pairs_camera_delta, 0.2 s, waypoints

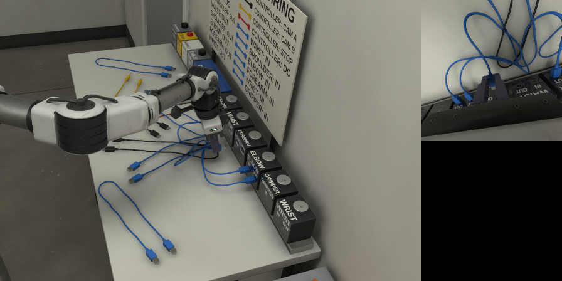R 12 14 1278, 15 73 67, -21 -64 74, 15. Base. Camera 1696, 6 -77 -64

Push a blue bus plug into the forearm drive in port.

position x=+13 y=+2 z=+24 rotation rx=+0.1 ry=-4.4 rz=-4.9 grip=-15 | base forward=+0 left=+0 turn_left=+0.0
